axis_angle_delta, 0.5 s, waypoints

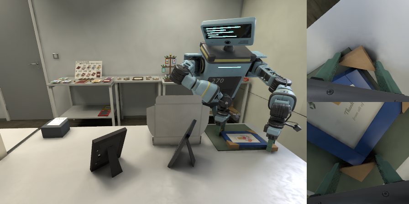R 446 -159 24, -1 0 -100, 66 -75 -1, 68. L 619 40 22, 1 0 -100, 65 -76 1, 68. Base. Camera 1326 -647 536, -94 7 -32, 8 100 0

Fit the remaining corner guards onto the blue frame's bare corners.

right position: 0.9 0.8 -0.1; rotation: 0.96 0.24 0.14 0.1; gripper: 6.3
left position: -1.3 -0.9 -0.2; rotation: -0.10 0.91 -0.39 0.5; gripper: 6.3
base: 0.0 0.0 0.0
